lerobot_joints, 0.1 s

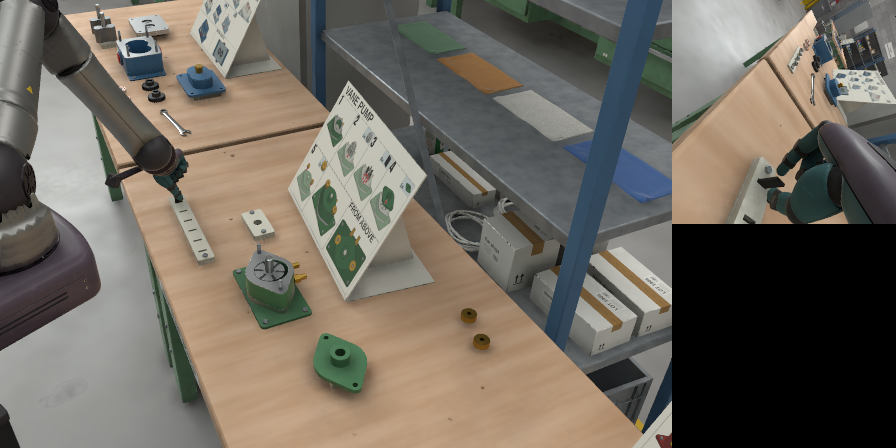R joints -47 70 -25 97 -32 -39 11, 548 291 44, 35 -7 -93, 41 91 9, 6, tips 16 31 125, 16 62 126, 6 43 74, -10 41 66, -22 39 59. Torso joints 805. Base. Camera -226 -866 927, 61 53 -59, 66 -75 1
{"j1.pos": -47.4, "j2.pos": 69.6, "j3.pos": -25.2, "j4.pos": 96.8, "j5.pos": -31.7, "j6.pos": -38.9, "j7.pos": 11.4, "grip.pos": 7, "thumb_x.pos": 15.5, "thumb_y.pos": 31.3, "thumb_z.pos": 124.7, "index_x.pos": 15.8, "index_y.pos": 62.3, "index_z.pos": 125.7, "middle_x.pos": 6.4, "middle_y.pos": 43.2, "middle_z.pos": 73.9, "ring_x.pos": -10.1, "ring_y.pos": 40.7, "ring_z.pos": 65.5, "little_x.pos": -21.5, "little_y.pos": 39.0, "little_z.pos": 59.3, "t1.pos": 805.2, "forward.pos": 0.0, "left.pos": 0.0, "turn_left.pos": 0.0}

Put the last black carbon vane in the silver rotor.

{"j1.pos": -47.5, "j2.pos": 69.6, "j3.pos": -25.2, "j4.pos": 96.9, "j5.pos": -31.6, "j6.pos": -39.0, "j7.pos": 11.4, "grip.pos": 0, "thumb_x.pos": 14.5, "thumb_y.pos": 37.3, "thumb_z.pos": 124.7, "index_x.pos": 15.8, "index_y.pos": 56.3, "index_z.pos": 125.7, "middle_x.pos": 6.3, "middle_y.pos": 43.2, "middle_z.pos": 74.1, "ring_x.pos": -10.2, "ring_y.pos": 40.8, "ring_z.pos": 65.7, "little_x.pos": -20.7, "little_y.pos": 38.9, "little_z.pos": 58.4, "t1.pos": 805.2, "forward.pos": 0.0, "left.pos": 0.2, "turn_left.pos": 0.0}
